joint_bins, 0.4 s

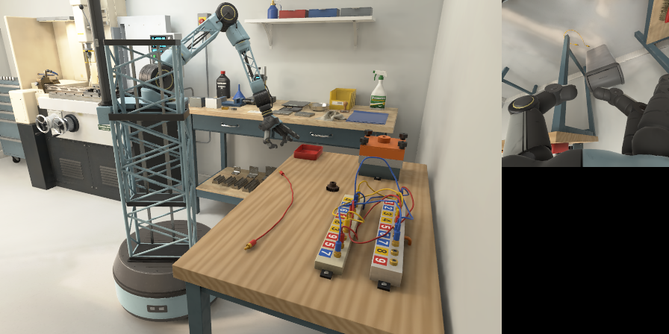R joints 46 51 -30 121 -62 0 49, 164 -604 817, -26 -35 -90, 65 -75 10, 25, tips 0 -26 158, 30 125 157, 0 23 160, -30 125 157. Torso joints 546. Base. Camera -1605 -488 1350, 94 2 -35, 2 -100 0

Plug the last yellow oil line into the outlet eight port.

130 127 130 128 106 130 149 42 128 128 128 128 128 128 128 128 128 128 128 128 97 128 128 128
